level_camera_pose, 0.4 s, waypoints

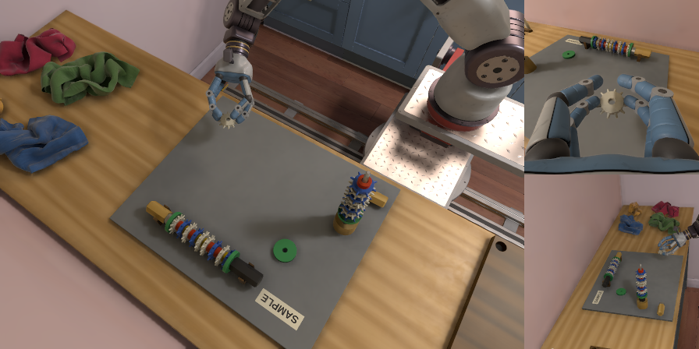R -113 724 560, -16 42 -89, -98 -1 18, 19, tips 18 -19 145, 18 16 145, -18 27 147, -18 -27 146. Base. Camera 853, -3 88 47, 100 4 0
R472681390484542411402499518019t500500500i500500500m500500500r500500500 B500500500

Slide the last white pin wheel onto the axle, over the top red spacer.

R495661369495542409400499505019m500490497r500510498
